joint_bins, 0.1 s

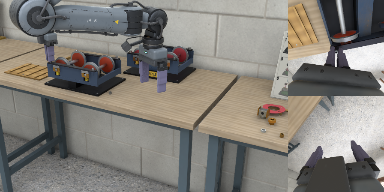R joints -50 1 -1 137 2 -87 -1, 160 -247 210, 0 0 -100, 0 -100 0, 94. L joints 0 90 -91 117 1 -26 -84, 36 452 133, 0 0 -100, 11 -99 0, 12. Torso joints 697. Base. Camera -439 -1191 638, 47 79 -39, 86 -52 0

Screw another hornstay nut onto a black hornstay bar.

128 128 128 128 128 128 128 255 127 128 129 128 128 128 88 25 128 128 128 128
